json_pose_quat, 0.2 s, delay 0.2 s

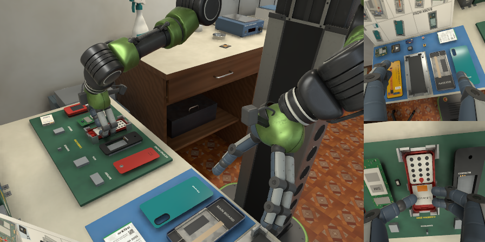R 490 -236 26, 0 0 -100, 0 100 0, 25, tips 0 -22 129, 12 21 131, -12 21 131. L 449 232 153, 57 2 -82, -25 -95 -19, 126, tips 0 75 145, 12 -74 147, -12 -74 147. Base. Camera 729 405 491, -54 -64 -55, -78 63 3
{"right": {"position": [0.490, -0.236, 0.026], "rotation": [0.002, -0.001, -1.000, -0.002], "gripper": 0.025, "thumb": [0.000, -0.022, 0.129], "index": [0.012, 0.021, 0.131], "middle": [-0.012, 0.021, 0.131]}, "left": {"position": [0.449, 0.232, 0.153], "rotation": [0.056, -0.942, 0.151, -0.295], "gripper": 0.126, "thumb": [0.000, 0.075, 0.145], "index": [0.012, -0.074, 0.147], "middle": [-0.012, -0.074, 0.147]}, "base": [0.000, 0.000, 0.000]}

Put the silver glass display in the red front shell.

{"right": {"position": [0.489, -0.236, 0.026], "gripper": 0.030, "thumb": [0.000, -0.024, 0.129], "index": [0.012, 0.023, 0.131], "middle": [-0.012, 0.023, 0.131]}, "left": {"position": [0.449, 0.231, 0.153]}}
